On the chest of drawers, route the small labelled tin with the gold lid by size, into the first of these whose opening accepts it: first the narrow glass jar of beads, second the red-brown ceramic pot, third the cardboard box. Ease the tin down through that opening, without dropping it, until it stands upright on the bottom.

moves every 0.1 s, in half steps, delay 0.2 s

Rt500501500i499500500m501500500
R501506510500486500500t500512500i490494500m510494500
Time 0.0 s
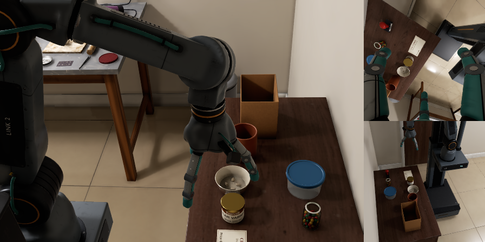C538 R504652399500600500400500510142t500418647i571541647m429541647e429564403

R506516524499464499500
R511530539497436497500t500511499i491495499m509495499
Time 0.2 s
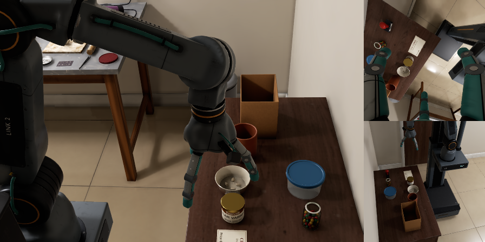C538 R504652399500600500400500510142t500419647i570540647m430540647e429564403

R515542552496414496500t500507499i491495499m509495499
R517550557496400496500t500506500i490495500m510495500
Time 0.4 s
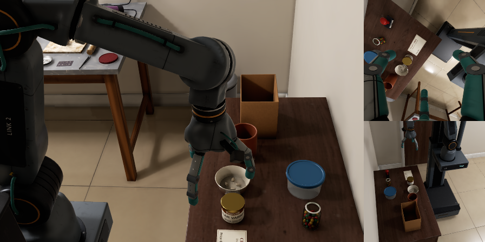C538 R504653401500600500400500498125t500429647i561535647m439535647e430564403

R518554562496392496500t500505500i490494500m510494500
R517556563497390494500t500506500i489494500m511494500
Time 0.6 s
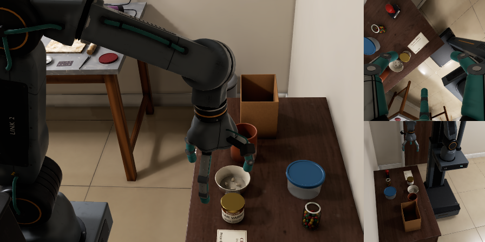C538 R506657405502600499404501473115t500434646i557533646m443533646e431565404

R517558563499388493500t500507500i496497500m504497500
R517560560500388494500t500508500i496497500m504497500
